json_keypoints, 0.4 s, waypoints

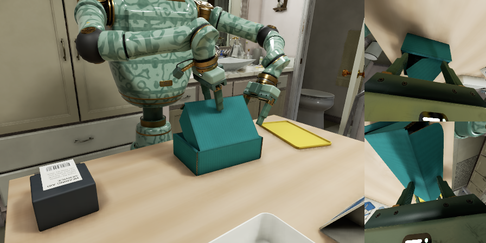R 467 1 181, -14 36 -92, -98 7 17, 58. L 489 142 111, 1 -50 -87, 100 -2 2, 84. Base. Camera 1047 -461 372, -81 49 -33, 51 86 0
{"right": {"points": [483.3, -41.2, 291.8, 505.3, -1.1, 174.2, 428.9, 4.0, 187.3]}, "left": {"points": [487.2, 201.9, 214.9, 540.7, 141.4, 112.0, 436.5, 143.2, 109.5]}, "base": [0.0, 0.0, 0.000]}

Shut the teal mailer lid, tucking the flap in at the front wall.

{"right": {"points": [483.1, -41.3, 291.3, 504.8, -1.2, 173.7, 428.6, 3.9, 186.9]}, "left": {"points": [494.1, 191.3, 206.9, 541.4, 131.3, 100.6, 437.4, 138.8, 101.3]}, "base": [0.0, -0.1, 0.000]}
